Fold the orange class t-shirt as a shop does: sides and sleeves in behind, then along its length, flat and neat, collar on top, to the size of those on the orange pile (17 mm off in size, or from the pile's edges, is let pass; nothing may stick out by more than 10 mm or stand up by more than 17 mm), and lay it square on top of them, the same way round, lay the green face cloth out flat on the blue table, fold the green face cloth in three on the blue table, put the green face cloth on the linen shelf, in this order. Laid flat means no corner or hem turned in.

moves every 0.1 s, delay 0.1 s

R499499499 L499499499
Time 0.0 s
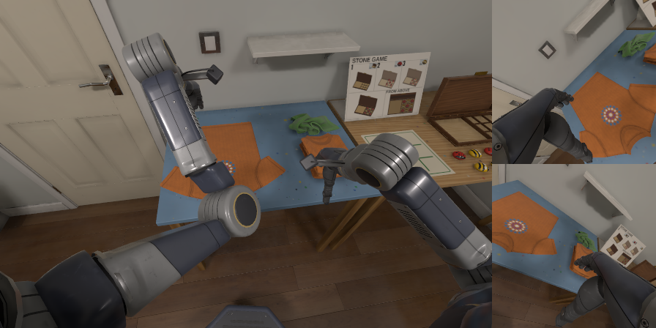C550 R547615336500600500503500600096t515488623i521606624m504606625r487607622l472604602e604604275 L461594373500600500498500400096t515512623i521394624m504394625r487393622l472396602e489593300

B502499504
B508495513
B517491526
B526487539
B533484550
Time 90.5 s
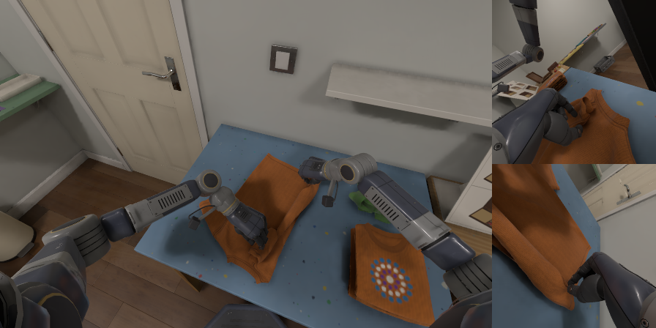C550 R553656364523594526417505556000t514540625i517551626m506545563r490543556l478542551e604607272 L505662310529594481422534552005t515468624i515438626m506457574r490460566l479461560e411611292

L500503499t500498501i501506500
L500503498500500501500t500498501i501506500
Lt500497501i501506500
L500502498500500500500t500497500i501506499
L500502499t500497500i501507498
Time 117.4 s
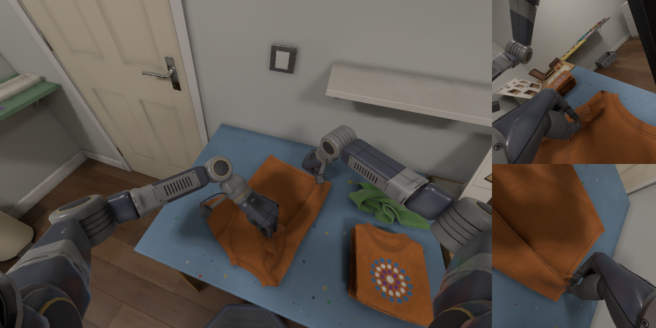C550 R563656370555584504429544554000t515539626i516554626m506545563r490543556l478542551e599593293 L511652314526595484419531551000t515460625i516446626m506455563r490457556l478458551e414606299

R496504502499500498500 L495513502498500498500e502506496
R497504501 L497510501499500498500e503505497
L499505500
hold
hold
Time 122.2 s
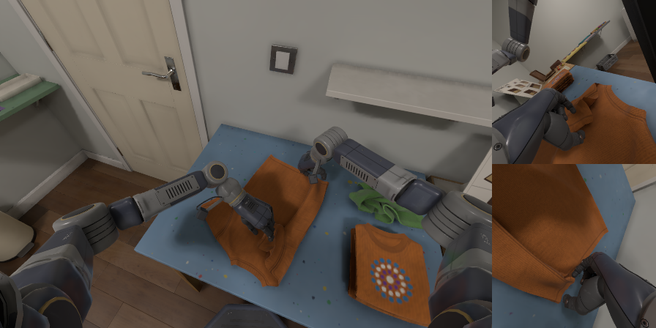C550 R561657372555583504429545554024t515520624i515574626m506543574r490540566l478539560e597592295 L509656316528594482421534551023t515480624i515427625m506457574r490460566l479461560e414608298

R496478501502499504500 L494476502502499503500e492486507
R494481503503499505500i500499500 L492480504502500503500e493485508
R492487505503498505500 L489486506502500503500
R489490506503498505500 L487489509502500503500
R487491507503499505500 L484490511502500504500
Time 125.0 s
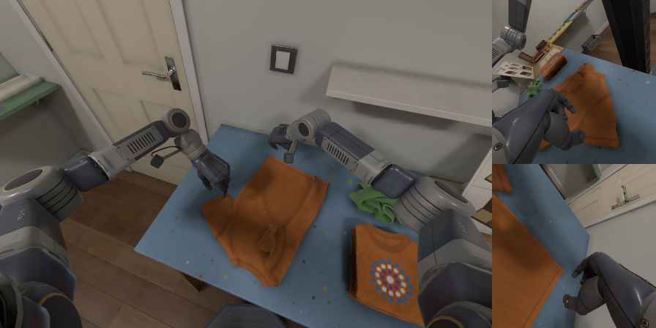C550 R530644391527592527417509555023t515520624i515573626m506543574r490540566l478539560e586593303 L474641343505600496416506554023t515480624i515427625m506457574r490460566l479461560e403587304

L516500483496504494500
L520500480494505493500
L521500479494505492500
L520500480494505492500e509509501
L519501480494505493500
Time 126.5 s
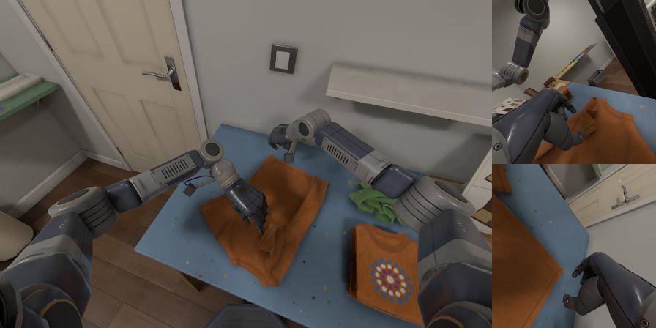C550 R530644391527592527417509555023t515520624i515573626m506543574r490540566l478539560e586593303 L504645315530591471435542563023t515480624i515427625m506457574r490460566l479461560e416603302

L516509485
L516514486
L514519488
L509521491e509507499
L504520496e507505499
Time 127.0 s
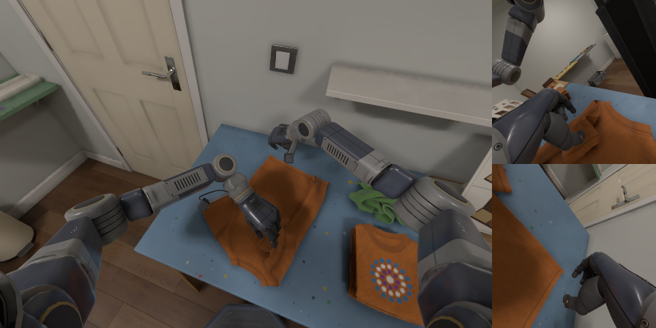C550 R530644391527592527417509555023t515520624i515573626m506543574r490540566l478539560e586593303 L513652308530591470435542564023t515480624i515427625m506457574r490460566l479461560e421607301

L501517498e506505498
L500513499e504504498
L499507499
L499501499500500500500
hold
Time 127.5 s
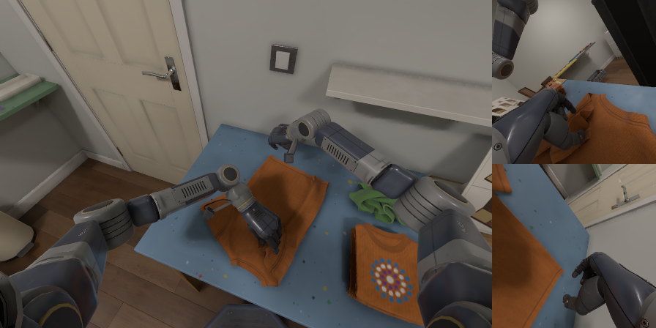C550 R530644391527592526417509555023t515520624i515573626m506543574r490540566l478539560e586593303 L514659308530591471435542564023t515480624i515427625m506457574r490460566l479461560e422609300

hold
L498500501
L497500504
L495499507
L493499508
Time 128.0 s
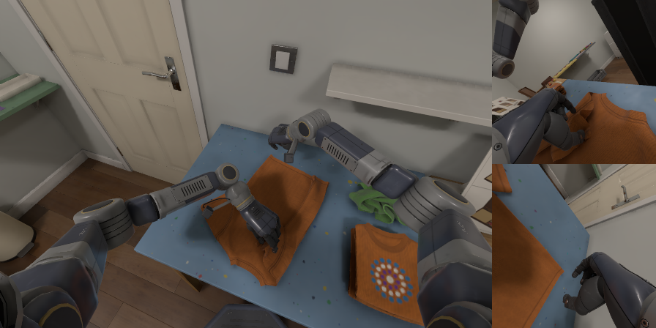C550 R530644391527592527417509555023t515520624i515573626m506543574r490540566l478539560e586593303 L512659310530591470435542563022t515479624i515427625m506457574r490460566l479461560e422609301

L493500509
L493500510
L493499509
L493499509
L493499509
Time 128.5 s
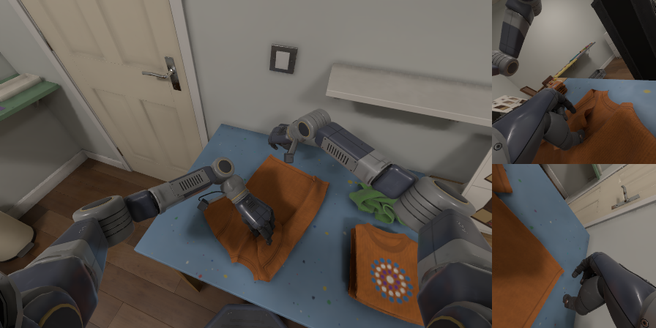C550 R530644391527592527417509555023t515520624i515573626m506543574r490540566l478539560e586593303 L508659315530591470435542564022t515479624i515427625m506457574r490460566l479461560e422608302

L493500508
L494500508t500501501
L494500508
L495499506e502495505
L497499504t500502500e502495505
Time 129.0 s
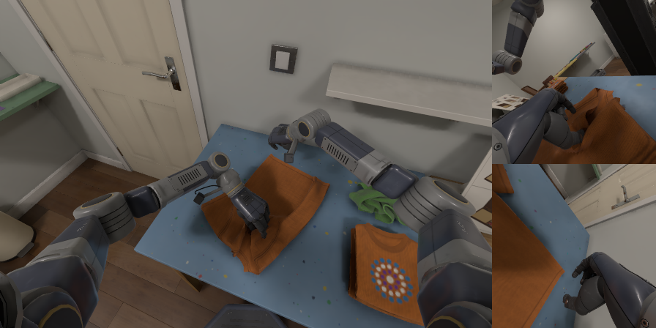C550 R530644391527592527417509555023t515520624i515573626m506543574r490540566l478539560e586593303 L505659320530591470435542563022t515479625i515427625m506457574r490460566l479461560e423606303

L498500501
hold
hold
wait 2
L501500497
L503500494
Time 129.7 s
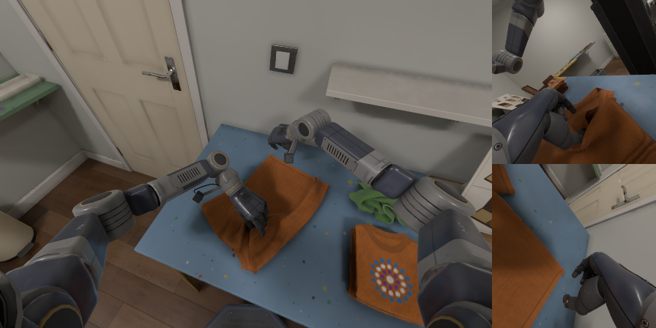C550 R530644391527593527417509555023t515520624i515573626m506543574r490540566l478539560e586593303 L505659320530591470435542564023t515480625i515427625m506457574r490460566l479461560e423606303

L505499491
L506499489
L506500488
L507500488
L507500488t500500499
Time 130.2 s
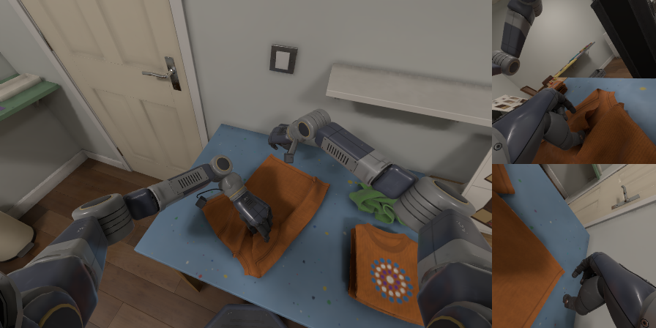C550 R530644391527592527417509555023t515520624i515573626m506543574r490540566l478539560e586593303 L508659315530591471435542564023t515480625i515427625m506457574r490460566l479461560e422608302

L507500488
L506499489
L506499489
L506500489e501500500
L506500490
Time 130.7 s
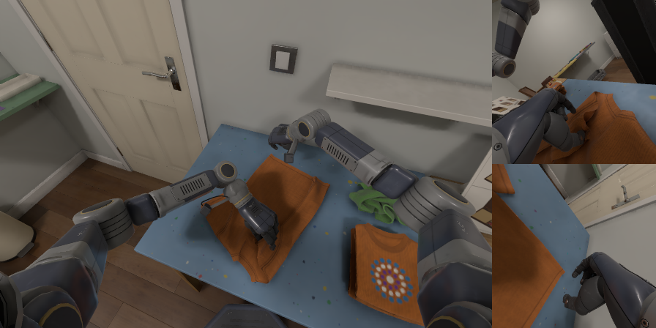C550 R530644391527592527417509555023t515520624i515573626m506543574r490540566l478539560e586593303 L512660309530591470435542564023t515480624i515427625m506457574r490460566l479461560e422609300

L504499492500501499500t500499501
L503500493
hold
hold
hold
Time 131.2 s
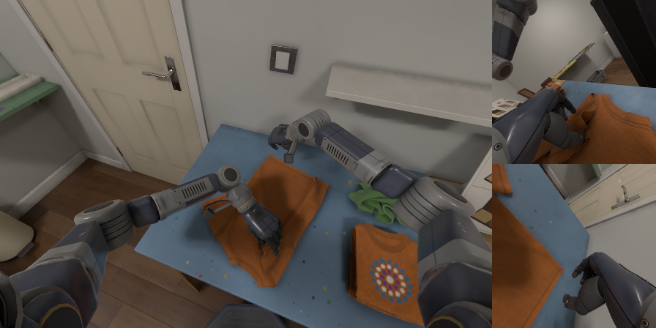C550 R530644391527592527417509555023t515520624i515573626m506543574r490540566l478539560e586593303 L514659307530591470436542564022t515479625i515427625m506457574r490460566l479461560e422610300

hold
L499492499
L499485500500499500500
L498481502500499501500
L496481503500499501500
L492482506501497502500e490490504
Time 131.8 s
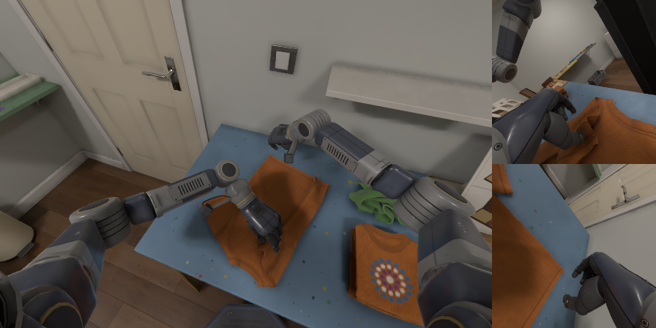C550 R530644391527592527417509555023t515520624i515573626m506543574r490540566l478539560e586593303 L513652308530591471435542563022t515479625i515427625m506457574r490460566l479461560e420608301

L488484509502496503500e486489503
L484486512503494504500e484490500
L481488515504492504500e482490498
L478491516504492505500
L478494516504492506500
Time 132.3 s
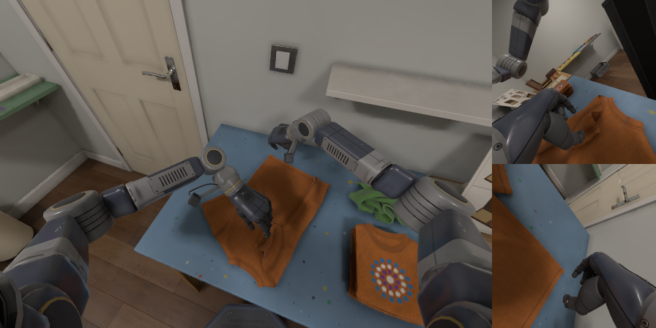C550 R530644391527592527417509555023t515520624i515573626m506543574r490540566l478539560e586593303 L504645316526594479425533557022t515479625i515427625m506457574r490460566l479461560e411601300

L481496514504492505500
L486498511503494503500
L492499506502497502500
hold
hold
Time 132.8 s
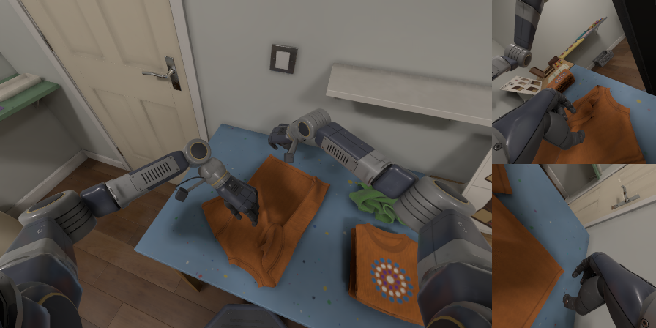C550 R530644391527592527417509555023t515520624i515573626m506543574r490540566l478539560e586593303 L497644321522597486418526551022t515479625i515427625m506457574r490460566l479461560e406599298

hold
L505500494502503502500t500494500i500504500
L510500488504506505500
L515501483506507507500t500494500i500504500e511488515
L517502480507508508500t500495500i500504500e514487517
L518504479506509507500t500495500i500504500e518490517
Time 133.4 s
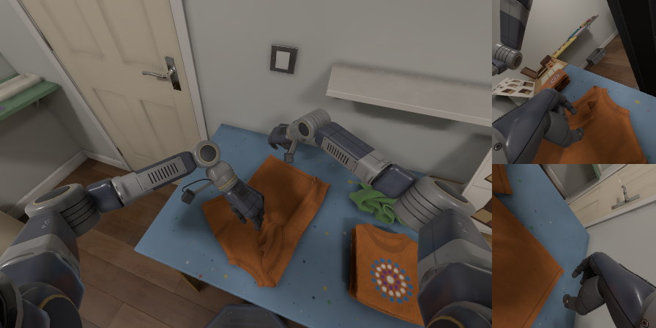C550 R530644391527592527417509555023t515520624i515573626m506543574r490540566l478539560e586593303 L502645316513599491421516559014t515473625i515431625m506457574r490460566l479461560e410595304

L517505481505508506500t500495500i500504500
L516506482504506505500t500495500i500504500
L515508482504505505500t500495500i500504500
L514509482503503503500t500495500i500505500
L514509483502502501500t500495500i500505500
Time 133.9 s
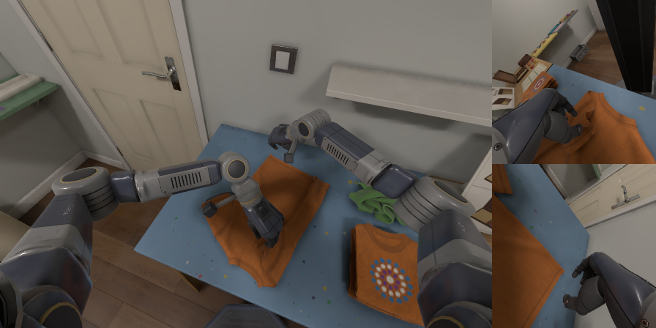C550 R530644391527592526417509555023t515520624i515573626m506543574r490540566l478539560e586593303 L510649307501600499429501570004t515466625i516436625m506457574r490460566l479461560e420593311

L514511484t500495500i500505500
L513514485t500495500i501505500e513505502
L509516489500500500500t500494500i501505500
L504517494i501505500
L501515497i500505500
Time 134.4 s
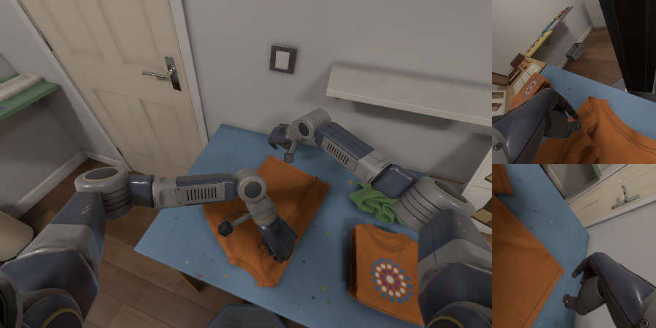C550 R530644391527593527417509555023t515520624i515573626m506543574r490540566l478539560e586593303 L517656300500600500429500571000t515458625i516444626m506457574r490460566l479461560e425596311

L500511498t500499499
L499506499t500494498i501506498r500500499l500500499
Lt500493498m500500497r500500497l500500497
Lt501489497i502509497
Lt501486495i502512495m500500497r500500497l501499497
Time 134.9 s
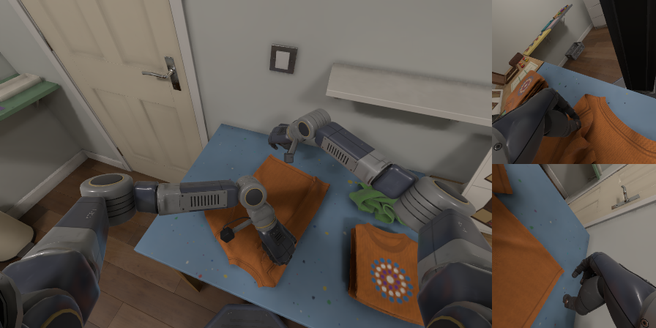C550 R530644391527592527417509555023t515520624i515573626m506543574r490540566l478539560e586593303 L517661300500600500429500571000t515457625i517446626m506457572r490460564l478461558e426598310

Lm500500497r500500497l501499498
Lm500500497r500500497l501499498
L499499500m500500497r500500497l500500498
L497499503m500500497r500500497l500500498
L495500506m500500497l500500498
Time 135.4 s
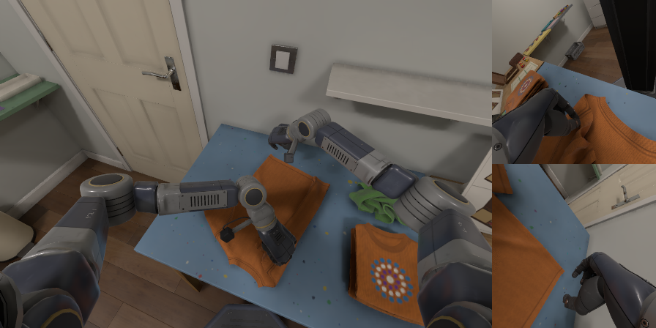C550 R530644391527592527417509555023t515520624i515573626m506543574r490540566l478539560e586593303 L517660300500600500429500571000t515456624i517446626m506457568r490460560l479460554e425598310

L494500508m500500497r500499497l500499498
L493499509m500500497l500499498
L492499509m500499498
L492499509r499499499
L492499509m500499499
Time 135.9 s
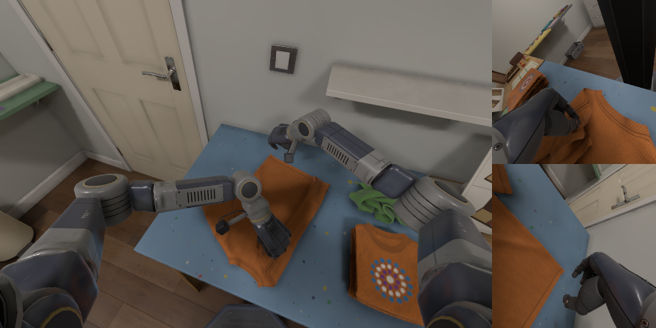C550 R530644391527593527417509555023t515520624i515573626m506543574r490540566l478539560e586593303 L513660305500600500429500571000t515456624i517446626m506456564r490459557l478459551e423598309

L492500509m500499499r500498499e496496501
L493500508500499500500
L494500507
L496499505
L497499503
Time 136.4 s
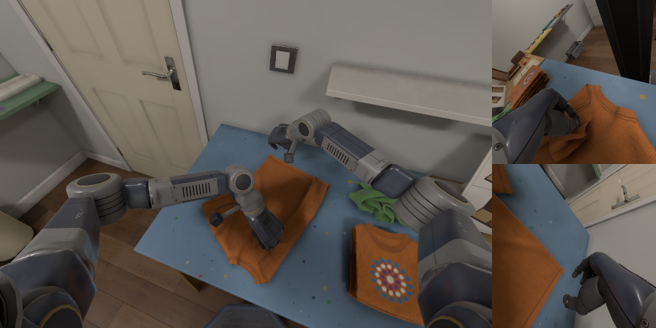C550 R530644391527593527417509555023t515520624i515573626m506543574r490540566l478539560e586593303 L509660310500600500429500570000t515456624i517446626m506455563r490457556l478459551e421597309

hold
hold
hold
L502500496
L504500494
L505500492
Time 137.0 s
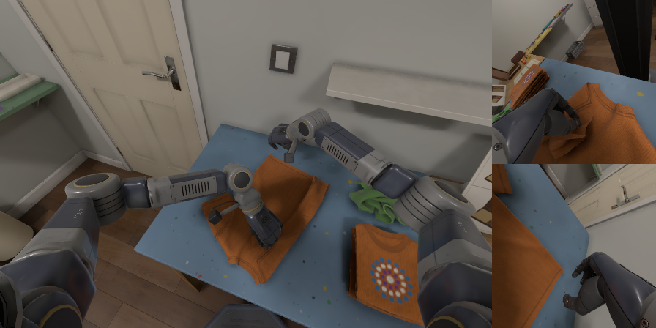C550 R530644391527592527417509555023t515520624i515573626m506543574r490540566l478539560e586593303 L510660310500600500429500570000t515456624i517446626m506455563r490457556l478459551e421597309

L506500490
L507500489
L507500489
L507500489
L507500489
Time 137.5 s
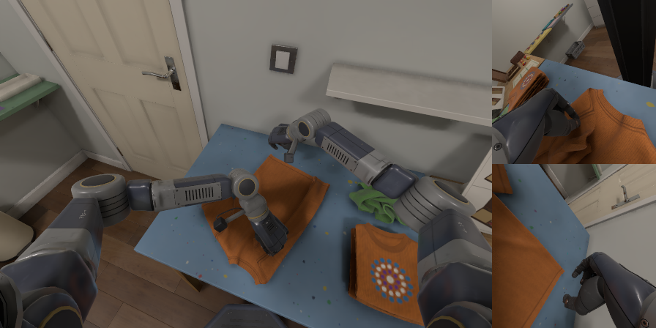C550 R530644391527592527417509555023t515520624i515573626m506543574r490540566l478539560e586593303 L513661305500600500429500570000t515456624i517446626m506455563r490457556l478459551e423598309

L507500490
L506500490500501501500
L504500492e505497503
L503500495501500500500
hold
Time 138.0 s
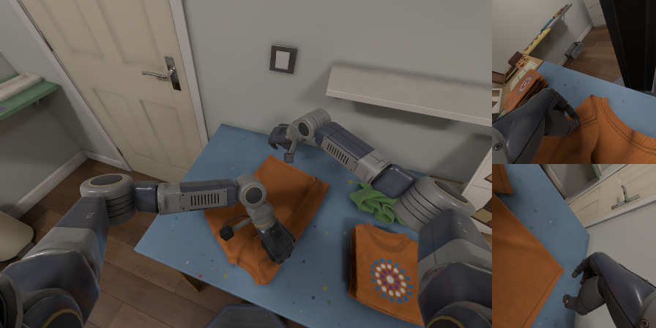C550 R530644391527593527417509555023t515520624i515573626m506543574r490540566l478539560e586593303 L516661300499600500429499571000t515456624i517446626m506455563r490457556l478459551e426598310

L500499498
hold
hold
hold
hold
L499494499t501490496i501510496m500500501r499500501
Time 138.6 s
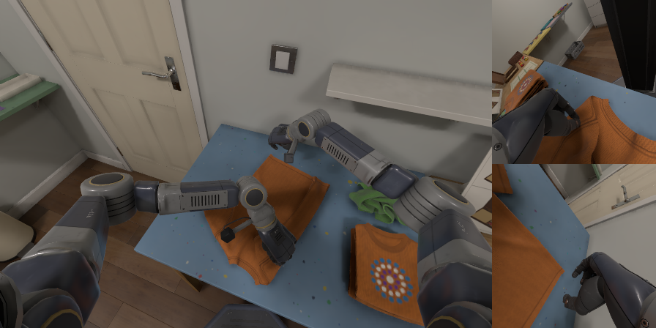C550 R530644391527593527417509555023t515520624i515573626m506543574r490540566l478539560e586593303 L517661300499600500429499571000t515456624i517446626m506455563r490457556l478459551e426598310

L499487499t501500499i500502498m500502503r500502503l500501501
L499484499499500499500t500511500i499493500m500501506r500502505l501502506
L499484500t501515500i499489500m500501506r500502508l501502507
L497486502499499499500t500513500r500501507
L494490505498497498500m500500502l500500504
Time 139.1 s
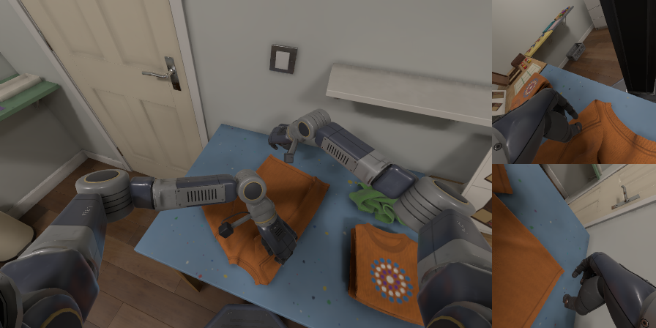C550 R530644391527593527417509555023t515520624i515573626m506543574r490540566l478539560e586593303 L516653300501600499429501570007t515469624i516437625m507456569r490460564l479461558e424596311

L491492509498496497500m500500502r500500502l500500502
L488493511497495496500m500500502e484500493
L485494515496494495500m500500502
L482496518496493495500m500500502
L481497519495492495500m500500502
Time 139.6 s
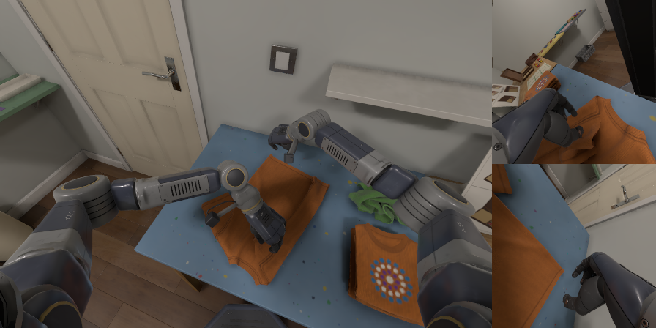C550 R530644391527593527417509555023t515520624i515573626m506543574r490540566l478539560e586593303 L509650308509599493422511562011t515471624i515435625m507456572r490460566l479461560e414598305

L481498520495492494500
L484499517496494495500m500500502
L488500512498495497500
L494500506499497499500
L498499501
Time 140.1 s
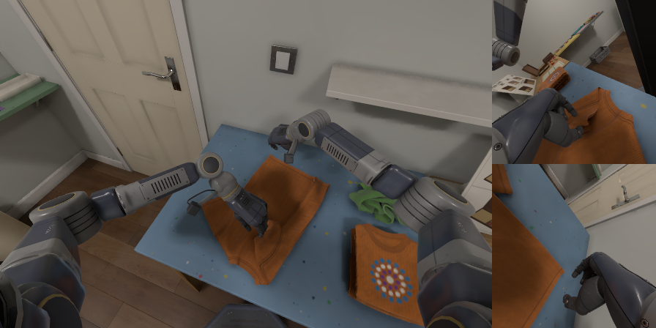C550 R530644391527592526417509555023t515520624i515573626m506543574r490540566l478539560e586593303 L502650316518598489417521552011t515471624i515435625m507456575r490460566l479461560e408601299

hold
hold
L503502501501502501500
L506504503502503502500t500495499i500505499m500500499r500500499l500500499e510495511
L509506504502504503500t501500500i499500500m499500500r500500501l501500500e513493514
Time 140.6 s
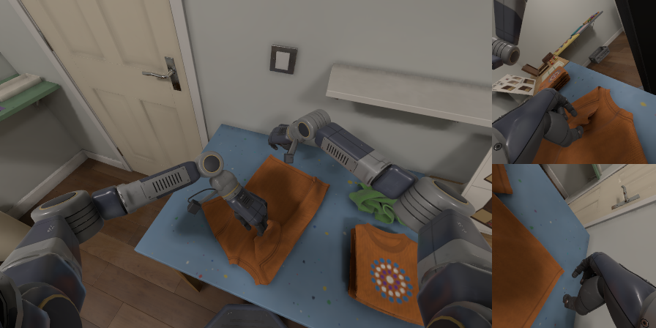C550 R530644391527592527417509555023t515520624i515573626m506543574r490540566l478539560e586593303 L504651317516598489418519554010t515471624i515436625m507456574r490460566l479461560e410600301

L510508505503505504500t500496499i500504499m499500499r500500499l500500499
L509510505503504503500t500502501i500499501m499500500r500500501l500500501
L507510504502503502500
L505510503501502502500t500502501
L504511502501501501500i500499500
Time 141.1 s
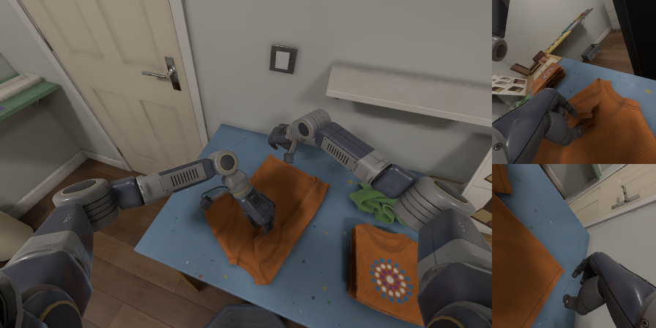C550 R530644391527592527417509555023t515520624i515573626m506543574r490540566l478539560e586593303 L508656320510599492421513560009t515471625i515436626m506456574r490460566l479461560e417599306

L503512501
L502511501
L501509501
L500506500
L500503499
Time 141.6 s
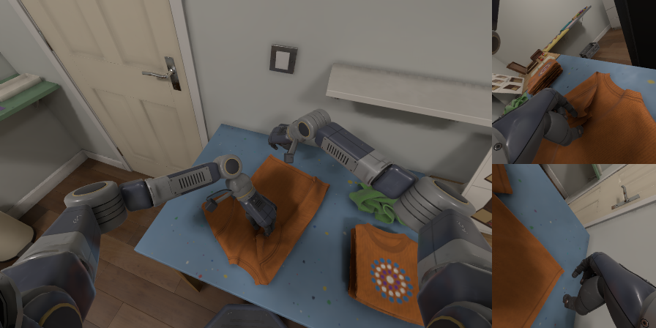C550 R530644391527592527417509555023t515520624i515573626m506543574r490540566l478539560e586593303 L509661321510599492421512561010t515471625i516436626m506456574r490460566l479461560e420601306

hold
Li499500500
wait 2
Lt500496500i500503500
L499500499t500494500i501506500
Lt500494500
L499501499t500494500i501506500
Lt500494500i501506500
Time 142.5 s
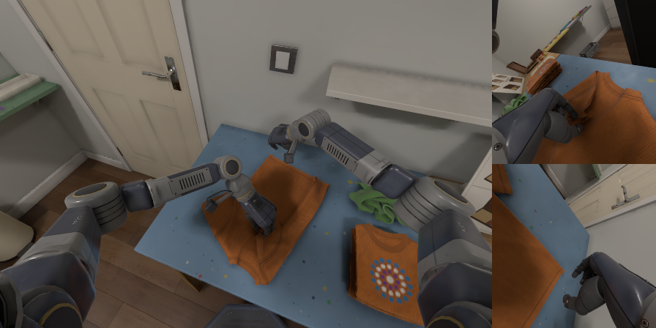C550 R530644391527592527417509555023t515520624i515573626m506543574r490540566l478539560e586593303 L509662321510599492421512561002t515465625i516441626m506456574r490460566l479461560e420601306

Lt500494500i501506500
Lt500494499i501508499
Lt500493499i501508498
Lt500493500i501508498m501500500
Lt500494500i500504499
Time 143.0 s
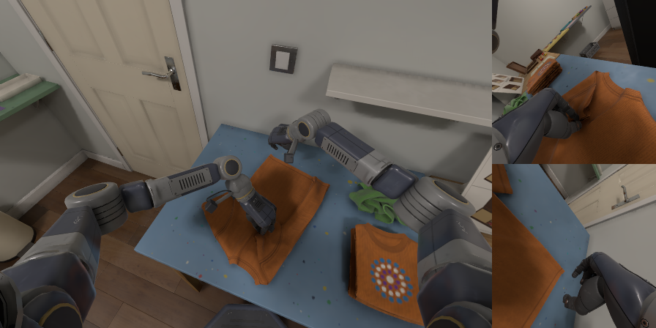C550 R530644391527592527417509555023t515520624i515573626m506543574r490540566l478539560e586593303 L509662321510599492421512561000t515461625i516446626m506456574r490460566l479461560e420601306

Lt501493497i501509497r500500499l500500499
Lt501486495i502515495m500500497r500500497l501500497
Lt501483494i503518493
Lm500500497r500500497
Lt501482494m500500497r500500497l501500497
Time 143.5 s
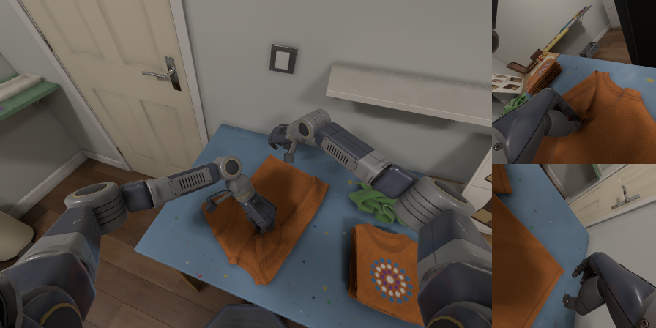C550 R530644391527592527417509555023t515520624i515573626m506543574r490540566l478539560e586593303 L508662321510599492421512561000t514459626i520452625m506456571r490460564l479461558e420601306

Lm500500497r500500497
Li498507497m500500497r500500497
Lm500500497r500500497l500500498
Lm500500497l500500498
L500497499m500500497r500499497l500500498
